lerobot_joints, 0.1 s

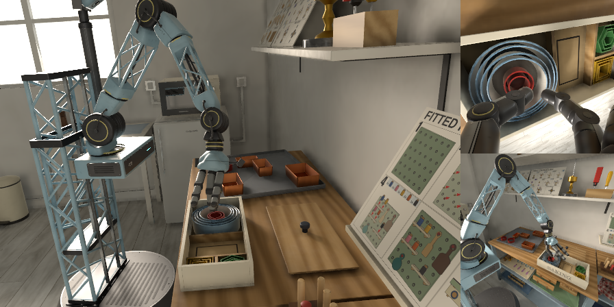R joints -2 30 -27 121 -17 25 86, 561 -298 104, -2 -37 -93, -3 -93 37, 12, tips 0 -18 176, 30 124 158, 0 16 178, -30 124 157. Torso joints 428. Camera 789 -1322 604, -15 94 -30, 99 14 -6
{"j1.pos": -1.7, "j2.pos": 29.9, "j3.pos": -27.3, "j4.pos": 121.5, "j5.pos": -17.3, "j6.pos": 25.4, "j7.pos": 85.7, "grip.pos": 8, "thumb_x.pos": 0.0, "thumb_y.pos": -18.4, "thumb_z.pos": 175.6, "index_x.pos": 30.3, "index_y.pos": 123.8, "index_z.pos": 157.9, "middle_x.pos": 0.0, "middle_y.pos": 16.5, "middle_z.pos": 177.8, "ring_x.pos": -30.3, "ring_y.pos": 124.1, "ring_z.pos": 157.4, "t1.pos": 428.1}

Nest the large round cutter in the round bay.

{"j1.pos": -1.7, "j2.pos": 29.7, "j3.pos": -27.3, "j4.pos": 121.3, "j5.pos": -17.3, "j6.pos": 25.8, "j7.pos": 85.6, "grip.pos": 8, "thumb_x.pos": 0.0, "thumb_y.pos": -18.1, "thumb_z.pos": 175.5, "index_x.pos": 30.3, "index_y.pos": 124.8, "index_z.pos": 157.1, "middle_x.pos": 0.0, "middle_y.pos": 16.6, "middle_z.pos": 177.8, "ring_x.pos": -30.3, "ring_y.pos": 124.8, "ring_z.pos": 156.9, "t1.pos": 428.0}
